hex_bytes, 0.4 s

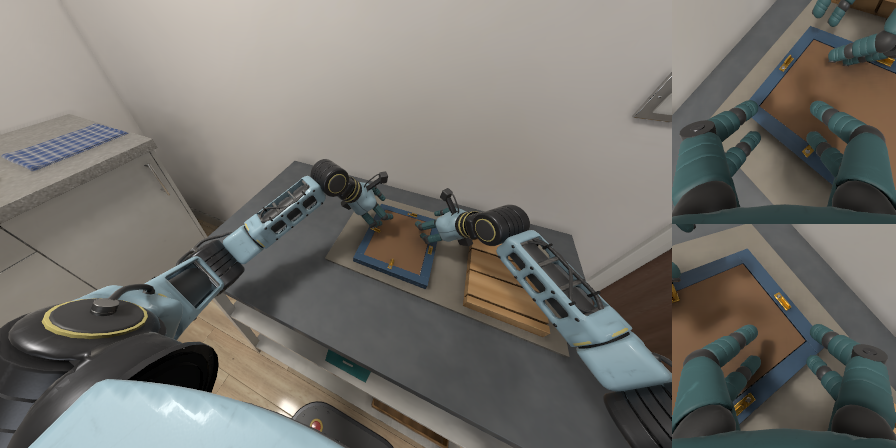R 270 471 451, -18 71 68, 88 -19 43, 50, tips 19 -33 131, 19 33 131, -19 33 131, -19 -34 131. L 128 452 492, 65 71 29, 21 20 -96, 50, tips 19 33 131, 19 -33 131, -19 -33 131, -19 33 131. Base. Head 26 46. Camera 530, 0 72 69, 100 0 0

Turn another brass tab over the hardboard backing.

95E8D682B6918209238C280080080080080080080080080080084B7F6726A2D7758117F87EA8E8800800800800800800800800800800800800800800800800800
